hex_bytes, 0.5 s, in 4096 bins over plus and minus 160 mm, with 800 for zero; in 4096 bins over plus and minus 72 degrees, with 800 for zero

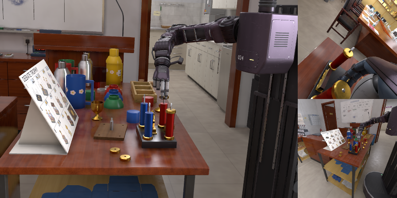R 76 320 1405, 0 100 0, -3 0 -100, 30, tips 13 17 104, 20 60 105, 5 59 106, -9 36 47, -18 36 43. Base. Camera 1245, 1 23 97, 100 -5 0

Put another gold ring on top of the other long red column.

803801884800800800D05800800800800800800800800800800800800800800800800800800
